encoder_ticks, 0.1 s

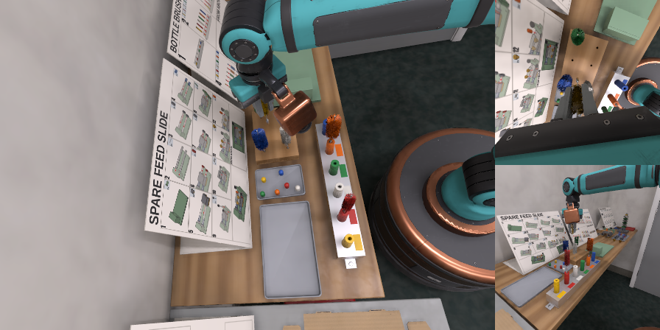R joints 24 4 92 -2 83 -129, 645 -270 184, -2 -3 -100, -97 -26 2, 17. Camera 709 144 731, 3 -46 -89, -94 29 -18
2322,2097,3099,2024,2994,582,17

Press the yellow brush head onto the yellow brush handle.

2260,2061,3103,2017,3021,643,0
